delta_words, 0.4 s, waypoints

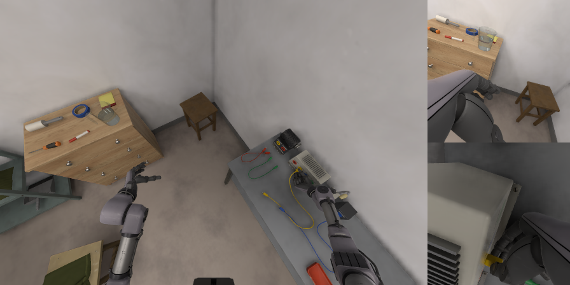R 533 889 213, -17 8 98, 1 100 -8, 6, tips 13 37 124, 21 58 125, 5 58 125, -12 43 56, -28 40 51. L -300 666 160, 53 67 52, 80 -21 -56, 96, tips 15 12 123, 26 -105 124, 5 -106 125, -16 -106 122, -40 -102 103. Base. Head 0 65. Camera 938, 0 91 42, 100 0 0

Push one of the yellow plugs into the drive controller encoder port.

R right 7 up 6 away 9 tipright 1 close 6t509534482i498481492m500483491r500499500l500500500 L right 3 away 2 tipaway 0t500500500m500500500 B500500500 E500500
